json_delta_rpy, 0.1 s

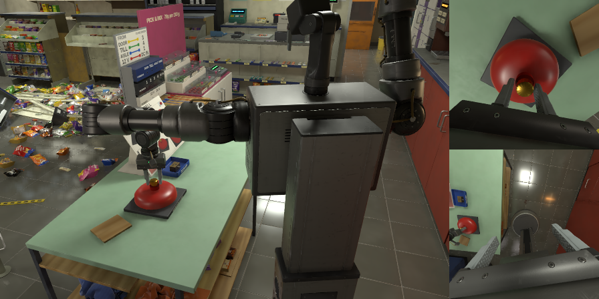R 450 -78 1393, 0 0 -100, 0 -100 0, 110. L 368 530 883, 0 0 -100, -4 100 0, 41. Base. Camera -776 280 1623, 88 -4 -47, -5 -100 -2

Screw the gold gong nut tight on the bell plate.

{"left": {"rotation": {"roll": 0.0, "pitch": 0.0, "yaw": 6.0}}}
